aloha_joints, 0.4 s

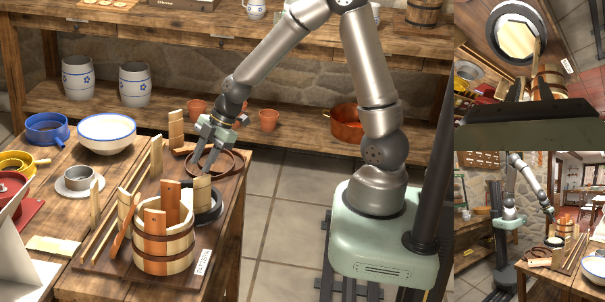R joints 30 19 24 127 34 22 84, 500 4 191, 33 29 -90, -82 56 -12, 35. Torso joints 501. Base. Camera 187 1356 1042, 15 -85 -50, -98 -20 4
[0.530, 0.331, 0.423, 2.215, 0.596, 0.377, 1.466, 0.32, 0.501, 0.000, 0.000, 0.000]

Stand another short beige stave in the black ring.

[0.416, 0.374, 0.373, 2.120, 0.410, 0.362, 1.405, 0.39, 0.501, 0.000, 0.000, 0.000]
